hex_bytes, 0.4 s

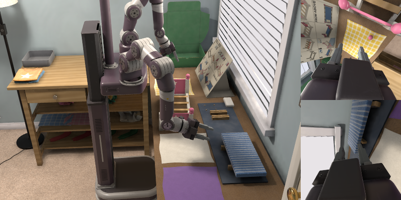R 268 983 1354, 93 37 6, -33 89 -33, 43. L 130 888 2027, 40 92 4, -91 40 -14, 50. Base. Camera 1876, -1 50 86, 100 2 0

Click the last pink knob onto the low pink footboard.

8CE8DC87089E84A9C08C07B6A0A95A5E881D99577B800800800
